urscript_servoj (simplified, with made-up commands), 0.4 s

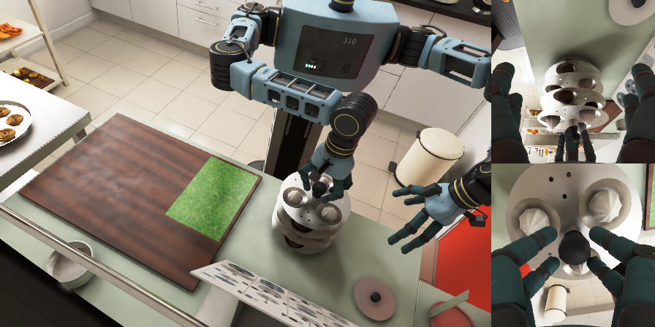R joints 96 11 -84 72 -87 98 5, 518 -14 200, 0 0 -100, -56 -83 0, 30, tips 19 -23 131, 19 23 131, -19 23 131, -19 -23 131. L joints 109 34 -115 66 -48 80 9, 566 172 190, -10 -37 -92, 97 -26 0, 112, tips 19 66 131, 19 -66 131, -19 -66 131, -19 66 131. Torso joints 660. Base. Camera 973 -187 776, -65 -1 -76, -12 99 9
right: servoj([1.6699, 0.1992, -1.4725, 1.2512, -1.5167, 1.7131, 0.0831])
right: rq_move(185)
right: set_thumb([0.019, -0.023, 0.131])
right: set_index([0.019, 0.023, 0.131])
right: set_middle([-0.019, 0.023, 0.131])
right: set_ring([-0.019, -0.023, 0.131])
left: servoj([1.9084, 0.5954, -2.0072, 1.1541, -0.8328, 1.3905, 0.1649])
left: rq_move(0)
left: set_thumb([0.019, 0.066, 0.131])
left: set_index([0.019, -0.066, 0.131])
left: set_middle([-0.019, -0.066, 0.131])
left: set_ring([-0.019, 0.066, 0.131])
set_torso([0.660])
set_base([0.000, 0.000, 0.0000])

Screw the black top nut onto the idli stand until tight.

right: servoj([1.6611, 0.1975, -1.4604, 1.2480, -1.5276, 1.7213, -0.9193])
right: set_thumb([0.019, -0.024, 0.131])
right: set_index([0.019, 0.024, 0.131])
set_base([0.000, 0.000, -0.0001])
